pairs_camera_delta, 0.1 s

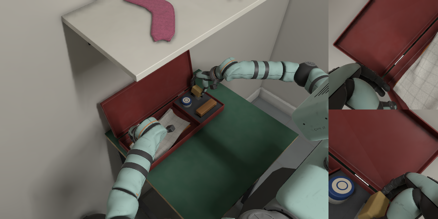R 146 -90 1177, -16 66 73, -67 -62 41, 41, tips 12 11 105, 17 64 105, 3 65 105. L -86 120 958, 4 64 77, 67 55 -49, 19, tips 12 -23 104, 17 -55 105, 3 -56 106. Base. Camera 919, -4 -64 -77

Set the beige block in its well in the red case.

R: position x=+2 y=+3 z=+2 rotation rx=-0.4 ry=+0.3 rz=-0.2 grip=-15 thumb thumb_x=+2 thumb_y=+28 thumb_z=-7 index index_x=+0 index_y=-19 index_z=-5 middle middle_x=+0 middle_y=-10 middle_z=-3 | L: grip=+1 thumb thumb_x=+0 thumb_y=+0 thumb_z=+0 index index_x=+0 index_y=+0 index_z=+0 middle middle_x=+0 middle_y=+0 middle_z=+0
